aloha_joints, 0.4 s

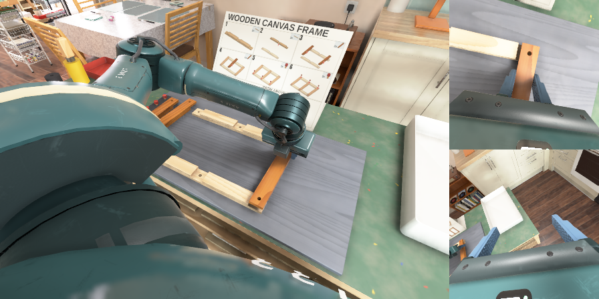R joints 22 102 28 125 -80 82 43, 376 -346 1287, 76 3 -65, -1 -100 -6, 110. L joints 78 60 -94 119 -129 77 85, 472 273 905, 42 15 -89, 33 -94 0, 33. Torso joints 406. Base. Head 51 46. Camera 81 62 1335, 44 54 -72, 77 -64 0
[1.363, 1.044, -1.638, 2.069, -2.255, 1.341, 1.476, 0.30, 0.389, 1.787, 0.483, 2.182, -1.394, 1.437, 0.750, 1.00, 0.406, 0.000, 0.000, 0.000, 0.882, 0.799]

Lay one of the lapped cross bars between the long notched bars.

[1.347, 1.054, -1.639, 2.058, -2.263, 1.321, 1.481, 0.00, 0.390, 1.786, 0.483, 2.182, -1.394, 1.438, 0.750, 1.00, 0.406, 0.000, 0.000, 0.000, 0.882, 0.799]
